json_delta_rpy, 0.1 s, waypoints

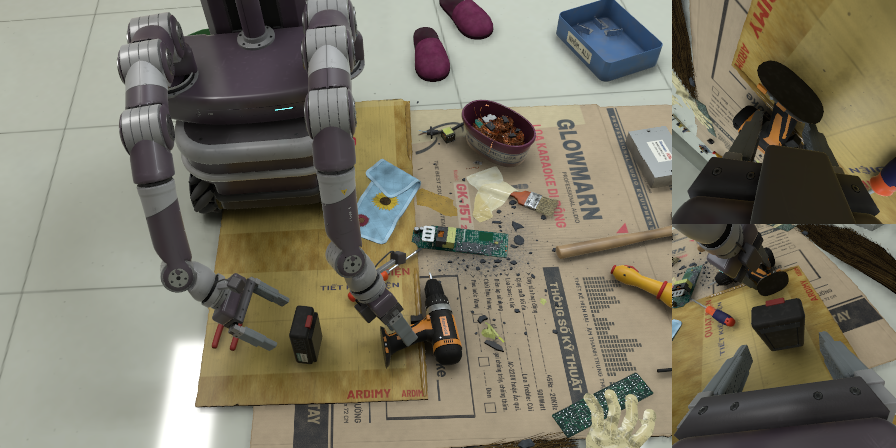R 579 40 110, 15 76 -64, 98 -19 0, 94. L 578 295 56, 23 45 -87, -79 -44 -43, 58. Camera 1331 279 1335, -63 -7 -77, -1 100 -9

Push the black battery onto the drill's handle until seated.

{"right": {"position": {"x": 0.1, "y": -0.6, "z": 0.1}}, "left": {"position": {"x": -0.6, "y": 3.2, "z": -2.9}, "rotation": {"roll": -9.2, "pitch": 1.4, "yaw": -3.1}}}
